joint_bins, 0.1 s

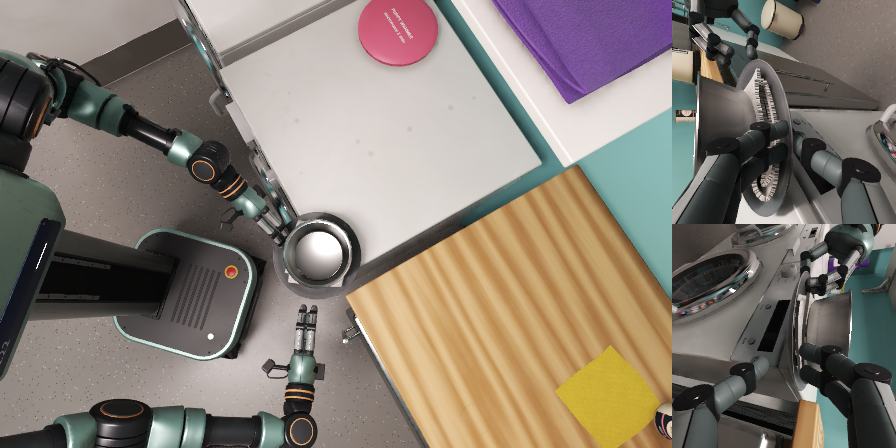R joints 31 -9 35 62 -85 -113, 493 71 23, -18 92 -34, -6 33 94, 28, tips 0 -23 145, 12 22 147, -12 22 147. L joints -36 21 113 60 -28 -43, 386 218 20, 72 -43 -54, -54 13 -83, 0, tips 0 12 145, 12 -2 146, -12 -2 145. Torso joints 812. Camera 545 112 1023, -5 17 -98, 96 27 0

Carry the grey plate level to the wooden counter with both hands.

128 126 127 127 131 128 39 128 130 128 128 127 128 128 127 128 128 128 128 128 128 128 0 128 128 128 128 128 128 128 128 128 128
